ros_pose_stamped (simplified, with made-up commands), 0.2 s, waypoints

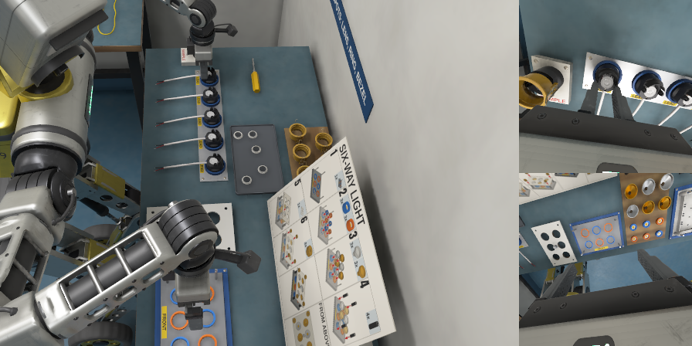R 301 -390 311, 0 0 -100, 0 -100 0, 110. L 348 379 44, 0 0 -100, -1 -100 0, 25. Base. Camera 318 -680 1081, 12 55 -83, 99 -11 7
right_pose: {position: {x: 0.3007, y: -0.3896, z: 0.3107}, orientation: {x: 1.000, y: 0.000, z: 0.000, w: 0.000}}
right_gripper: {position: 0.1100}
left_pose: {position: {x: 0.3475, y: 0.3790, z: 0.0442}, orientation: {x: 1.000, y: -0.004, z: 0.001, w: 0.001}}
left_gripper: {position: 0.0253}
base: {forward: 0.0000, left: 0.0000, turn_left: 0.000}

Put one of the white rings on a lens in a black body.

left_pose: {position: {x: 0.3464, y: 0.3782, z: 0.0587}, orientation: {x: 1.000, y: -0.008, z: 0.001, w: 0.001}}
left_gripper: {position: 0.0353}
